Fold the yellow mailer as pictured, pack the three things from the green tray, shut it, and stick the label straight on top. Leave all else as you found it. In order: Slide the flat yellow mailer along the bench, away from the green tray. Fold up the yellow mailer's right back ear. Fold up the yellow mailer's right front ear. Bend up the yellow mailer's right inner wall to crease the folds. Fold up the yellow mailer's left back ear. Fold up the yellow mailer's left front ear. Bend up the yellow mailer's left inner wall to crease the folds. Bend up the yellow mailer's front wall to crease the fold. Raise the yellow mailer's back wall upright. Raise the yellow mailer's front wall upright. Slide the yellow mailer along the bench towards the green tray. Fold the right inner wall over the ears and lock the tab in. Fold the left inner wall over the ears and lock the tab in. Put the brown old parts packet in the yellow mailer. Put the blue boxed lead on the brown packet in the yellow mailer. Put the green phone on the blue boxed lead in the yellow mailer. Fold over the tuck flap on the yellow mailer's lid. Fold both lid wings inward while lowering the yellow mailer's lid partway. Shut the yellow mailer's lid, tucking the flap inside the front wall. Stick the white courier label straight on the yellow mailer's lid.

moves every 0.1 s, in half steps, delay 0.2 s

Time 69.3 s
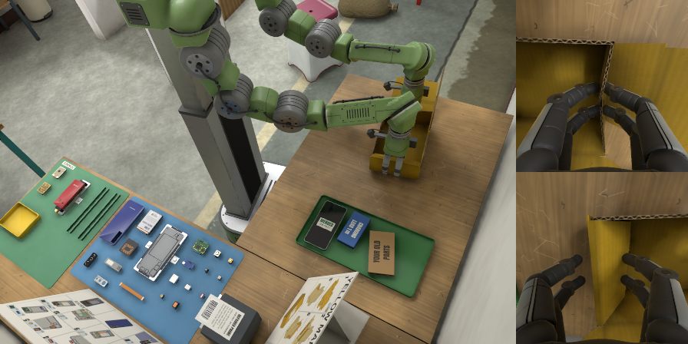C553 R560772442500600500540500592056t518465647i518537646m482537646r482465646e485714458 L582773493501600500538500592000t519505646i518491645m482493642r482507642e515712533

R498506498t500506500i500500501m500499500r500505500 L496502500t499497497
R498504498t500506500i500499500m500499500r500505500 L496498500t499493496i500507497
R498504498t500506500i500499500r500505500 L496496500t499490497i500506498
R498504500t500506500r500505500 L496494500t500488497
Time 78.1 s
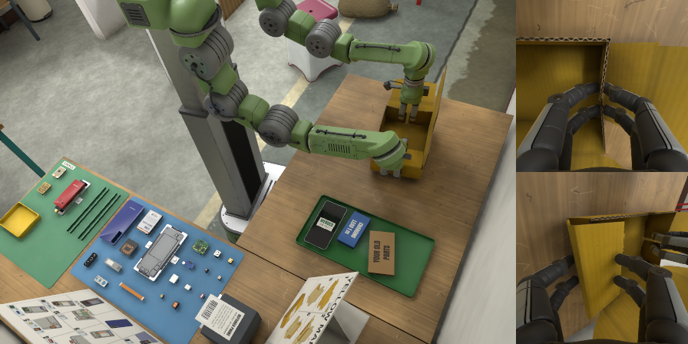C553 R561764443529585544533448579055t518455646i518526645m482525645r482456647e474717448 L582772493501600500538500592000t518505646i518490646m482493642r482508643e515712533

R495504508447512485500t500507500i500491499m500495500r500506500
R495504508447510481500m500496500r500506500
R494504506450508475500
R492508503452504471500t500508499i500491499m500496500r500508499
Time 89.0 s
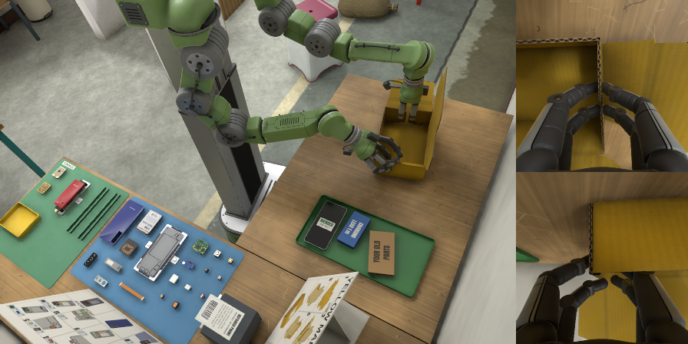C553 R559767441575561474534499594007t518482644i518506645m482521647r482501639e436735468 L581772493501600500538500593000t518504646i518490646m482493642r482508643e515712533

hold
hold
hold
hold
R494520498
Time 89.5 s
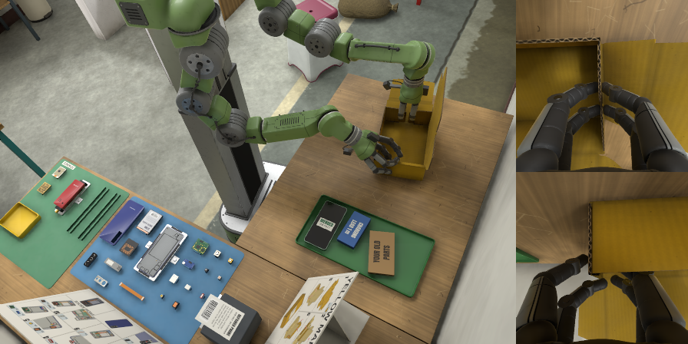C553 R559767441575561474534499594015t518474647i518505645m482521647r482500638e436735468 L581772493501600500538500592000t518504646i518490646m482493642r482508643e515712533

R494514496
R496508496
R496502498
Rt500501500r500502501
Ri500492495r500505500
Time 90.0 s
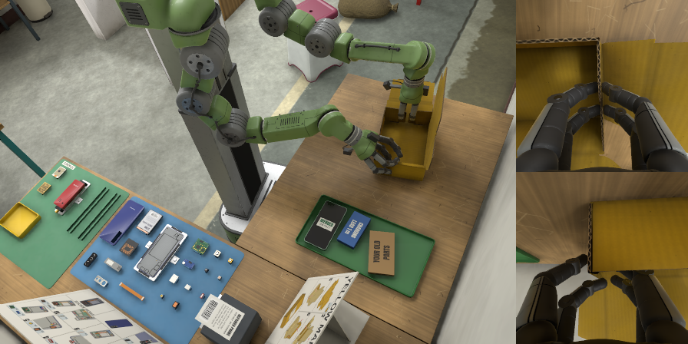C553 R559767440574562474534499594015t518474647i518505644m482521647r482500640e436735468 L582772493501600500538500592000t518504646i518490646m482493642r482508643e515712533

Ri500491495r500508499
Rr500505499
Ri500492496r500500499
Ri500492495r500497500
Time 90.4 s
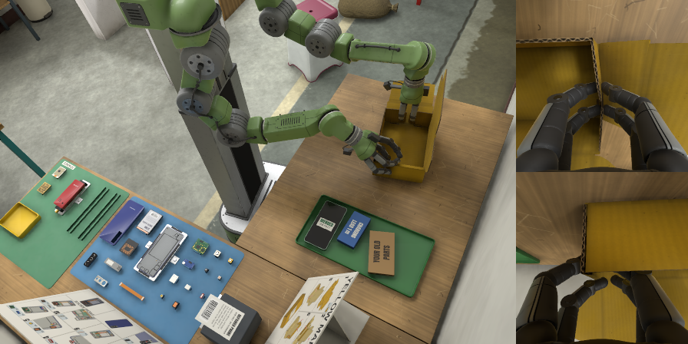C553 R559767440573563474534499594008t518475647i518500641m482521647r482502641e436735468 L582772493501600500538500592000t519504646i518490646m482493643r482507643e515712533

Ri500492495
Ri500492494
Rt500501500i500491494
Rt500502499r500499500
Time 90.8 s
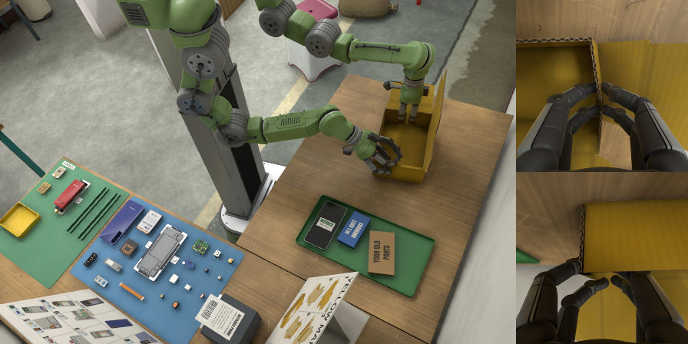C553 R559767440573563474534499594007t518475647i518498640m482521647r482502640e436735468 L581772492501600500538500592000t519504646i518490646m482493643r482507642e515712533

Rt500515499i500496496
Rt500516499
Ri500494495
Rt500510498i500490493
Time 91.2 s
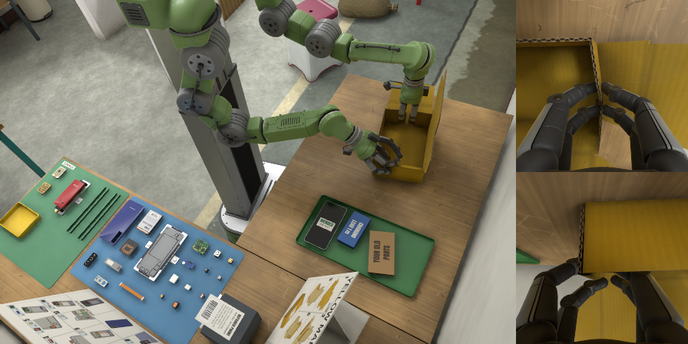C553 R559767440573563474534499594005t518476647i518498640m482521647r482501640e436735468 L581772492501600500538500592000t519504646i518490646m482492643r482507642e515712533

Rt500508498i500488492r500498501
Rr500497501
Rr500496502
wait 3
R498502500
R498506500
R498510502
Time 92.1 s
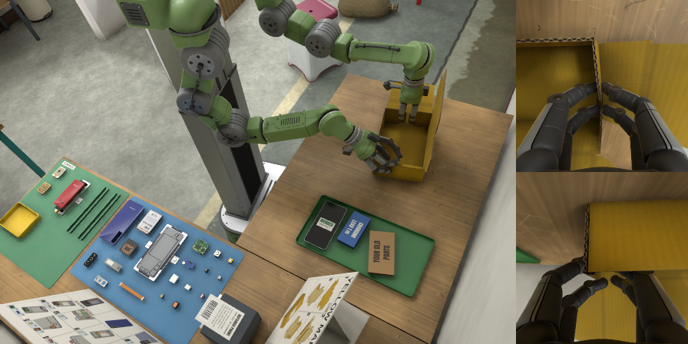C553 R558767440573563474534500594004t518480649i518501640m482521647r482501640e436735468 L582772493501600500538500592000t519504646i518490646m482493643r482507642e515712533

R498514502r500499501
R498516500
R498520500r500498502
hold
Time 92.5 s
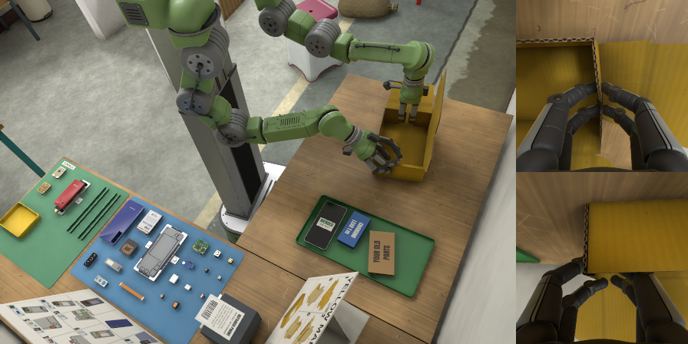C553 R558767440574562474534500594004t518480649i518501640m482521647r482502640e436735468 L581772493501600500538500592000t519504646i518490646m482493643r482507642e515712533

Rr500496504
Rr500495504
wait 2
Rt500486499i500512505r500497501
Rt500488498i500514506r500496502
Rt500489497i500514506r500495502
